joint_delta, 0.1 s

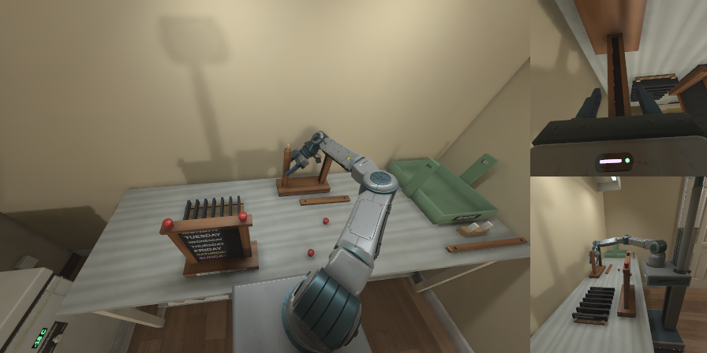R joints 51 84 80 67 141 -74 98, 676 -73 164, 2 66 -75, -100 3 0, 60. Torso joints 605. Base. Camera 4 139 799, 70 -10 -71, -14 -99 0

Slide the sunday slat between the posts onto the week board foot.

R502495502499503495501500 B500500500
